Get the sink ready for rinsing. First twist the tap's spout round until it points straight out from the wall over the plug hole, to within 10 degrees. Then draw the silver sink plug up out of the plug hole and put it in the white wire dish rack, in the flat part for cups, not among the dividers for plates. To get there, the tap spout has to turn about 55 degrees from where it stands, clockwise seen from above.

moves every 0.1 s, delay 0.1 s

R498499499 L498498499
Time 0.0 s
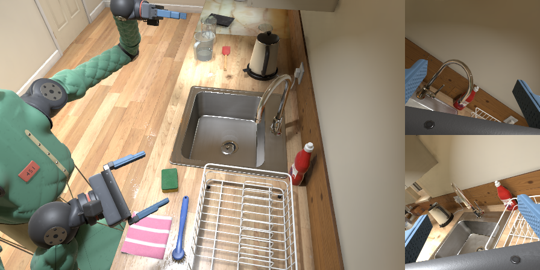C549 R473631331584507555548537421110e402727229 L482610480598507483487457411110e396697569

L503501495500499502500e498488503
L510505490500497505500e503478502
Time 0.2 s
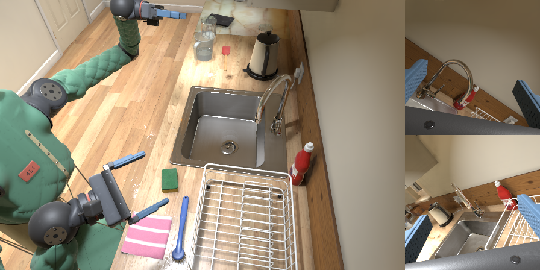C549 R473632331584507554548537421110e402727229 L483610480598508483488456411110e396695569

L515507487500496508500e525487490
R499499498 L518509483501495510500e550502474
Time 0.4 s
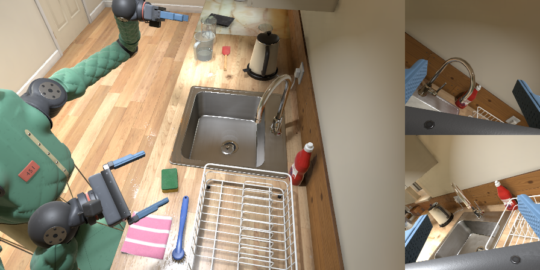C549 R472631331584507554548537421110e402727229 L486612478598513486493456411110e398691569

L523512479501495511500e559506466
L526513476501494513500e558501464
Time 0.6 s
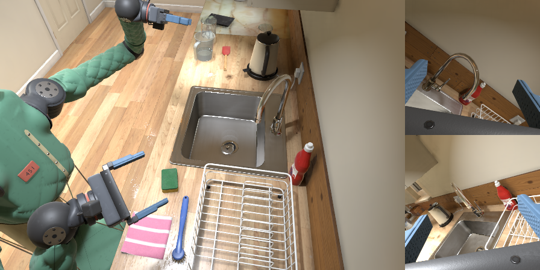C549 R473631331584507554548538421110e402727229 L491614474597521490500456410110e410692562

L528515474500492515500
L529515471500491517500
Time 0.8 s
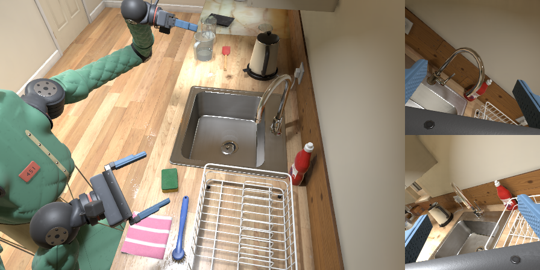C549 R473632331584507555548538421110e402727229 L498618469595531495509456410110e422691555

L530517469501491517500e550486459
L531517469501492517500e537474468
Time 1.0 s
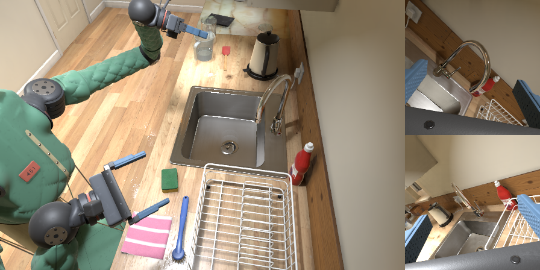C549 R473632331584507554548538421110e402727229 L504622463590543501520459411110e433688546

L531517470501492517500e525464479
R498498501e500503501 L530516472501491517500e522459479
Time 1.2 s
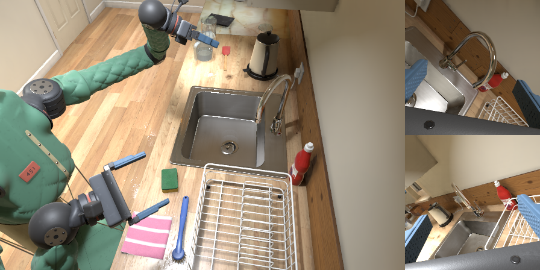C549 R473632330584507554548538421110e402726229 L512626457584554506530462413110e438680542

Re501504502 L531517471500491517500e522459476
L532517469500492518465e522459473
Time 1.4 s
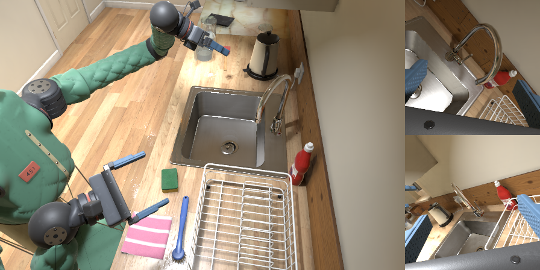C549 R473631331584507554548537421110e402726229 L518629451576564512541467415110e443671537

R499499498 L531517470500492517500e520457471
L530517470500492517500e519458469
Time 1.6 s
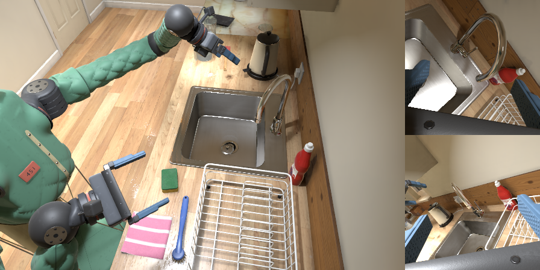C549 R473632331584507554548538421110e402727229 L525633445567573516549473417083e446662532

L531517470500492517500e519458465
L532519471500492518500e519459461
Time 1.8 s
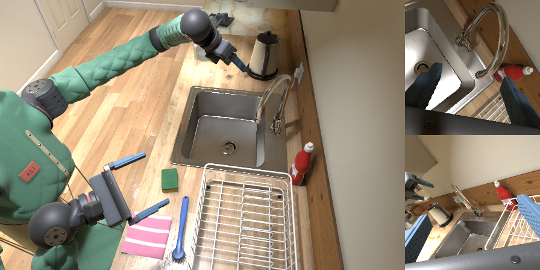C549 R473632330584507554548538421110e402727229 L532637439556580520558480421075e450653526

L533522474500492517500e517461460
L534527477500492516500e516465459
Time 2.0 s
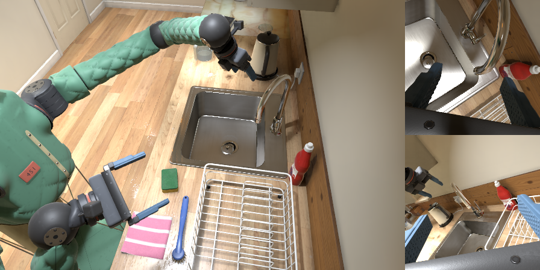C549 R473632330584507554548538421110e402726229 L539642434544586524564488424075e453644519

L535533483500493514500e514470461
R498498501 L532536492500494511500e512482468
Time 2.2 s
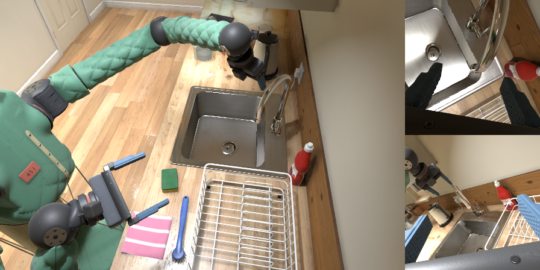C549 R473632330584507554548538421110e402726229 L547648430533590527569496428075e455637512

L527538503499496507500e511501480
L520536510e510516491
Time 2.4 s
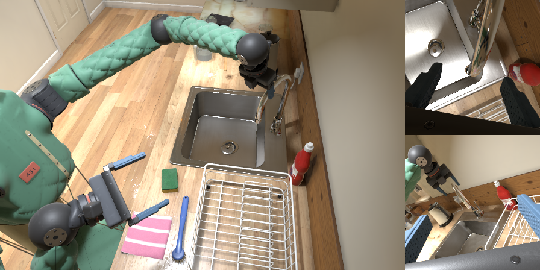C549 R473632330584507555548538421110e402726229 L553656430527592528572500431075e457636508

L514529512499500501500e507516496
L508518510e505513497
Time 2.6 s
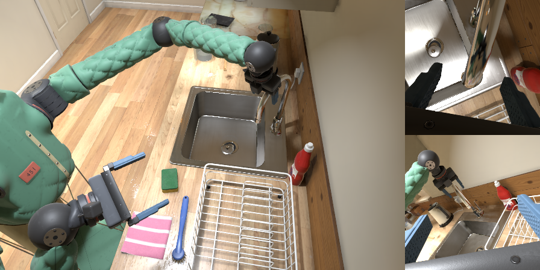C549 R473632330584507554548538421110e402726229 L556663432526593527572500431075e457639509

L503507504
L499501500
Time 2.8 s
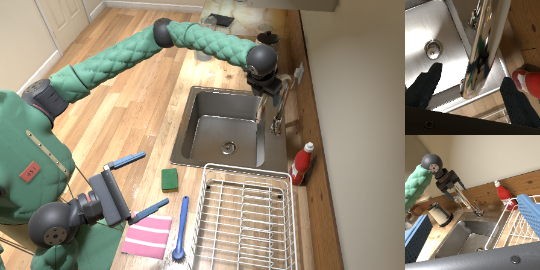C549 R473631331584507554548538421110e402726229 L557665434526593527572500431075e457640509

hold
hold
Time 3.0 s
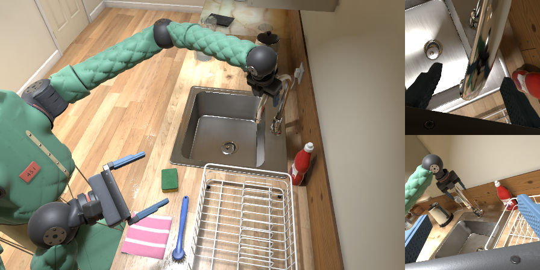C549 R473631330584507554548538421110e402726229 L557665433526593527572500431075e457640509

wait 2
L498498501
hold
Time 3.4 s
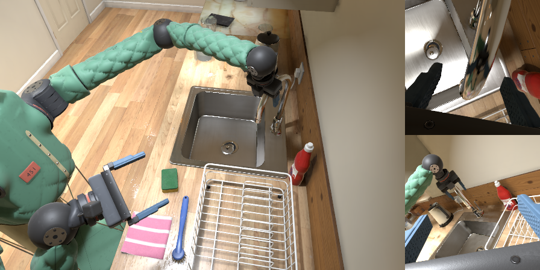C549 R473631330584507555548538421110e402726229 L557665433526593527572500431075e457640509

hold
hold
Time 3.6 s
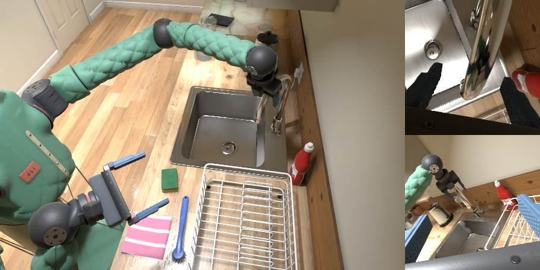C549 R473631330584507555548538421110e402726229 L557665433526593527572500431075e457640509

L499498501500500500460
L499498501500500500460
L498498500500500500460
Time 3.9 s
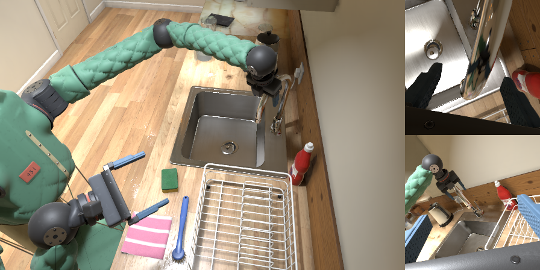C549 R473631330584507555548538421110e402726229 L557665434526593527572500431069e457640509

L498498500500500500460
L498498500500500500463
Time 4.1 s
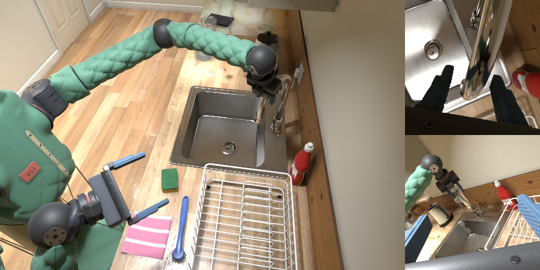C549 R473631330584507555548538421110e402726229 L557665434526593527572500431035e457640509

hold
L499499500
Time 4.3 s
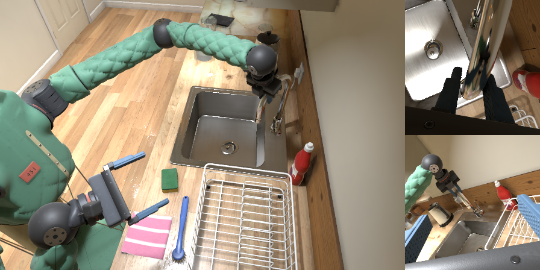C549 R473631330584507555548538421110e402726229 L557665434526593527572500431023e457640509

hold
L497499502499502500500
L493499507499506499500
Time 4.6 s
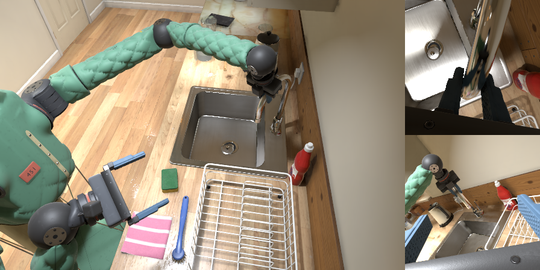C549 R473631330584507555548538421110e402726229 L557665434526593527572501431023e457640510

L489499512500511499500
L485499518500515499500
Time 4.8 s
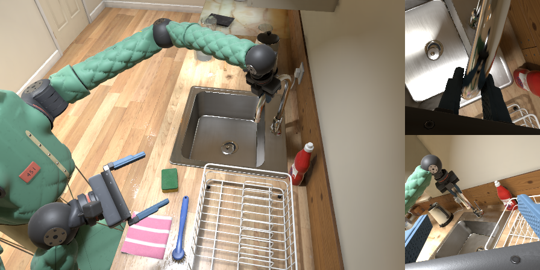C549 R473632330583507555548538421110e402726229 L555665435527593526568500427023e455641514

L484499521500517500500
L484499523500518500500
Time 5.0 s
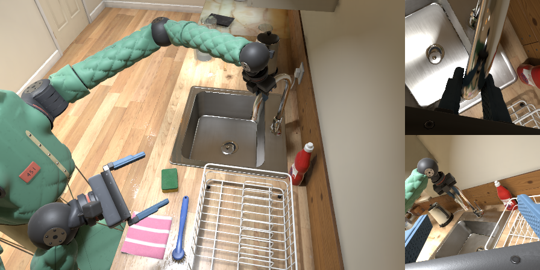C549 R473631330584507555548538421110e402726229 L552665439531592523559500419022e451642520

L486499523499518500500e485507525
L488499524499518500500
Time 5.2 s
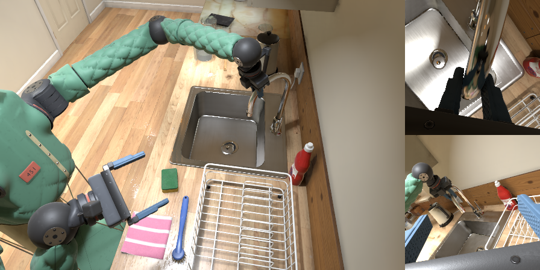C549 R473631331584507555548538421110e402726229 L549665443533592518547500412023e447643526

L490499525500518500500
L492499525500518500500
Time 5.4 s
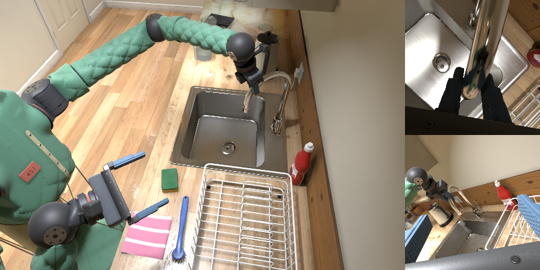C549 R473631331584507555548537421110e402726229 L547665448536593513535500406023e443645532

L493499526500518500500
R499499499 L495499526500518500500
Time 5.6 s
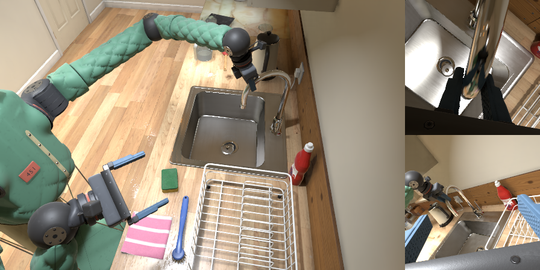C549 R473631331583507555548538421110e402726229 L546665453537593508523500403023e439647537

L497499526500518500500
L499499525500518500500
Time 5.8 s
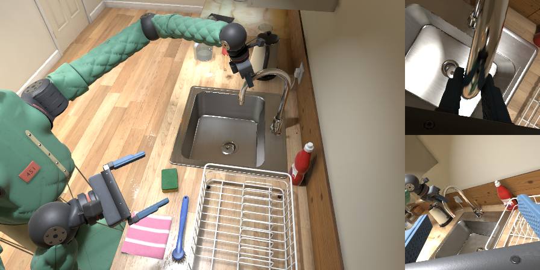C549 R473631331583507555548537421110e402727229 L545665458538592503509500400023e435649542

L500499523500516500500
L501499518500513500500e495504506
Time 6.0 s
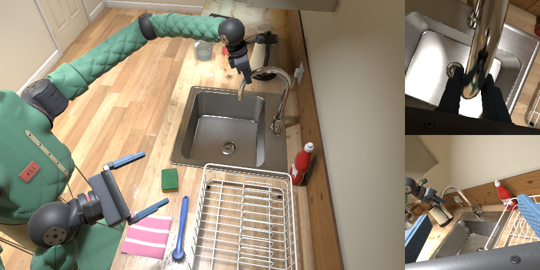C549 R473631331583507555548537421110e402727229 L545665464538593498496499400023e432651545

R499499499 L501499511501508500500
L500499505
